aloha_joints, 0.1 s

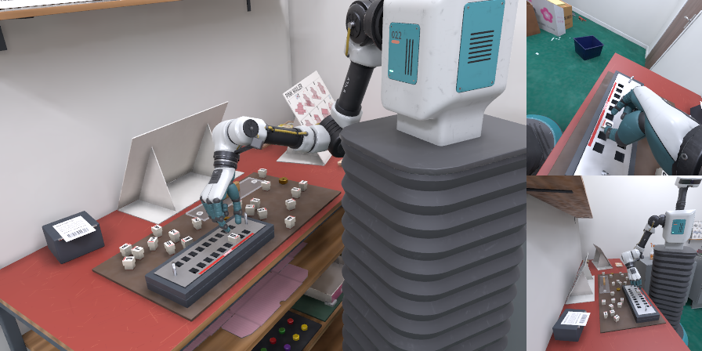R joints -3 23 116 48 -81 -12, 384 -222 99, -17 20 -96, 86 50 -4, 14, tips 15 26 124, 15 67 126, 7 43 74, -10 40 66, -22 39 59. Torso joints 444. Base. Camera 645 700 637, -33 -86 -40, -92 39 -7
[-0.051, 0.403, 2.018, 0.834, -1.416, -0.211, 0.15, 0.015, 0.026, 0.124, 0.015, 0.067, 0.126, 0.007, 0.043, 0.074, -0.010, 0.040, 0.066, -0.022, 0.039, 0.059, 0.444, 0.000, 0.000, 0.000]

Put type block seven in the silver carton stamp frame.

[-0.052, 0.398, 2.023, 0.828, -1.418, -0.210, 0.15, 0.015, 0.026, 0.124, 0.015, 0.067, 0.126, 0.007, 0.044, 0.074, -0.010, 0.040, 0.066, -0.021, 0.040, 0.060, 0.444, -0.003, 0.004, -0.003]
